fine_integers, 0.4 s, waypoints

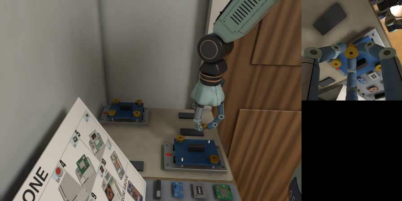R 307 -194 84, 0 0 -100, -42 91 0, 22, tips 0 -20 146, 16 9 146, -16 10 147. Base. Camera 448 419 519, 4 -86 -50, -100 -5 2
30745,-19354,8390,6766,-30665,-58,2177,0,-1969,14606,1566,911,14599,-1625,955,14665,0,0,0

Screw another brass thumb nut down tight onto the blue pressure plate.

28566,-16695,6608,11539,-29207,-137,721,0,-974,14176,434,202,14010,-328,106,14010,-1,-6,-1
